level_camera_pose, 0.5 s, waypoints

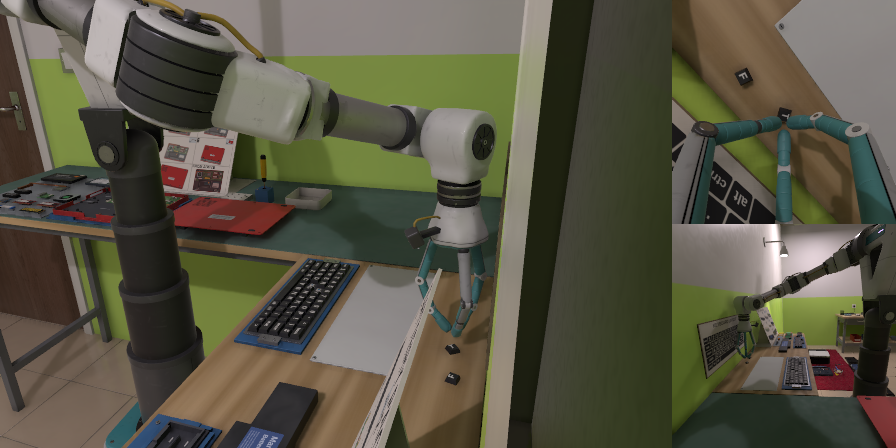R 170 433 659, 3 100 -1, -4 1 100, 7, tips 0 -10 199, 9 5 199, -8 5 200. Base. Camera 474, -1 37 93, 100 3 0
R543608415503600499496501600007t500500500i500500500m500500500 B500500500

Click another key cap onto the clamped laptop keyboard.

R543615415503600499495501600000t500507499i493496499m508495498
